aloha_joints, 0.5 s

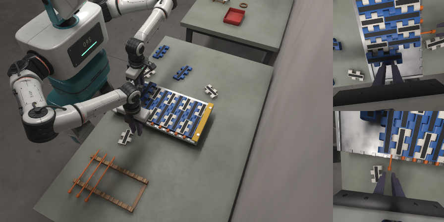R joints 105 34 -112 107 -81 74 -21, 427 -134 917, 0 0 -100, 100 2 0, 20. L joints 103 26 -101 122 -82 79 94, 332 66 942, 0 0 -100, 2 -100 0, 19. Torso joints 367. Base. Camera 796 -577 1827, -27 53 -80, 90 45 0
[1.801, 0.462, -1.767, 2.122, -1.438, 1.386, 1.645, 0.15, 1.839, 0.591, -1.949, 1.874, -1.416, 1.297, -0.370, 0.15, 0.367, 0.000, 0.000, 0.000]

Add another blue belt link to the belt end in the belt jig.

[1.780, 0.465, -1.786, 2.111, -1.467, 1.373, 1.642, 0.00, 1.839, 0.592, -1.949, 1.874, -1.416, 1.296, -0.370, 0.00, 0.367, 0.000, 0.000, 0.000]
